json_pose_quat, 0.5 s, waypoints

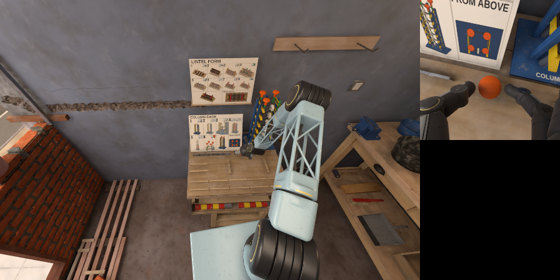R 773 -189 64, 57 4 -82, 6 -100 0, 52, tips 0 -39 176, 30 124 157, 0 37 178, -30 125 157. Base. Camera 19 190 1078, 67 -11 -74, -16 -99 0
{"arm": {"position": [0.773, -0.189, 0.064], "rotation": [0.011, -0.953, -0.029, -0.301], "gripper": 0.052, "thumb": [0.000, -0.039, 0.176], "index": [0.030, 0.124, 0.157], "middle": [0.000, 0.037, 0.178], "ring": [-0.030, 0.125, 0.157]}, "base": [0.000, 0.000, 0.000]}

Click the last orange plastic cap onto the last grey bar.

{"arm": {"position": [0.777, -0.190, 0.056], "rotation": [0.010, -0.953, -0.029, -0.301], "gripper": 0.045, "thumb": [0.000, -0.034, 0.176], "index": [0.030, 0.124, 0.158], "middle": [0.000, 0.032, 0.178], "ring": [-0.030, 0.124, 0.158]}}
